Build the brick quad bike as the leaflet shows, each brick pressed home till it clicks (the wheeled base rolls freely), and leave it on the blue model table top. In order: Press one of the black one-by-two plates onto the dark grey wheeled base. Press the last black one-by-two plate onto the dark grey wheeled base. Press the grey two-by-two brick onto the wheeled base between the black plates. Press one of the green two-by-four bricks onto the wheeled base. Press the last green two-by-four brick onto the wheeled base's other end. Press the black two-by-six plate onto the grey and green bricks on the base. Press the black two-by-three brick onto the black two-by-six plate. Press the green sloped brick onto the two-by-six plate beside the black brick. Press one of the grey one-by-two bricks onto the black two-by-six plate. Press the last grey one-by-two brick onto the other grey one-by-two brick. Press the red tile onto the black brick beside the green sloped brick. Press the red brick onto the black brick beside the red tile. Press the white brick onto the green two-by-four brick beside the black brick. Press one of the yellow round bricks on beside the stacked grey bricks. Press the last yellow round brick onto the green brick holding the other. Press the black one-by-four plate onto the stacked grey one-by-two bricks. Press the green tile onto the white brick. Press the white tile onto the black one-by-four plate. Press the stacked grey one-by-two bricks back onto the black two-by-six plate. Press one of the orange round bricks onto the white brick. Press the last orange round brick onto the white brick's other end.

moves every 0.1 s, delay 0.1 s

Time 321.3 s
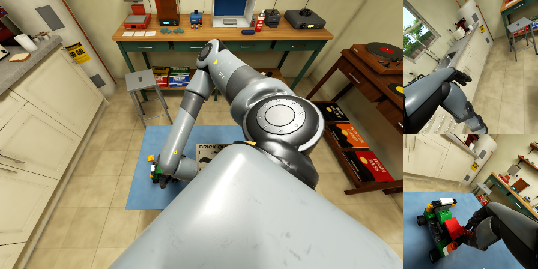C557 R465653307496600504446494584011t517533624i525560625m506560625r487540567e508551348 L347574214500600500572500431096t517513622i529394623m506393625r482393621e413585151 E454558

Rt500503499i500498499m500499499
Rt501511496i500495497m500497497r500500499
Rt502520493i499493497m500494496r500500497
Rt502523491i499489496m500490495
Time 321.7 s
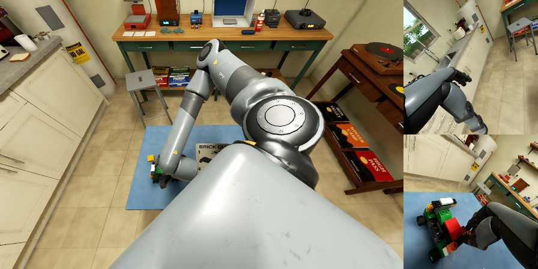C557 R465653307496600504446494584009t517533624i524558625m506558625r487540567e508551348 L347574214500600500572500431096t517513622i529394623m506393625r482393621e413585151 E454558

Rt502521492r500500497
Rr500500497
Rr500500497
Rr500500497
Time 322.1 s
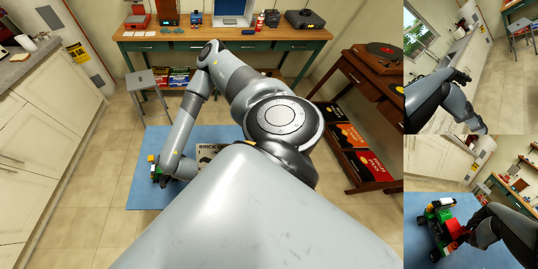C557 R465653307496600504446494584006t517536623i524558625m506558624r487540563e508552348 L347574214500600500572500431096t517513622i529394623m506393625r482393621e413585151 E454558

hold
Rr500501497
hold
R500501500
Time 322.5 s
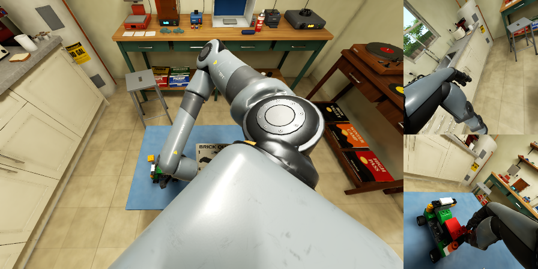C557 R465653307496600504446494584006t517536623i524558625m506558624r487541559e508552348 L347574214500600500572500431096t517513622i529394623m506393625r482393621e413585151 E454558

R500502500r500501498
R501503500
R501504500
hold
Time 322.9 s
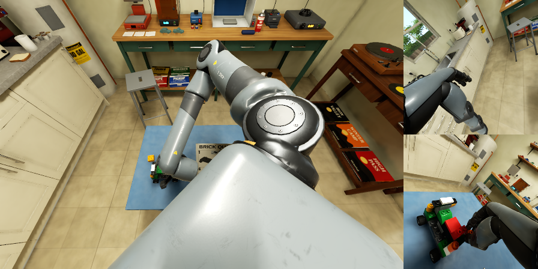C557 R465654307496600504446494584006t517536623i524558625m506558624r487542557e508552348 L347574214500600500572500431096t517513622i529394623m506393625r482393621e413585151 E454558

hold
hold
R500503500
R500504500
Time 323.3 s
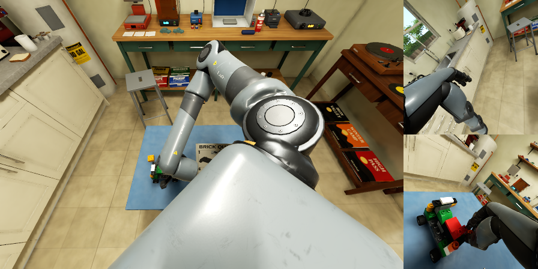C557 R465654307496600504446494584006t517536623i524558625m506559624r487542556e508552348 L347574214500600500572500431096t517513622i529394623m506393625r482393621e413585151 E454558

hold
hold
hold
hold
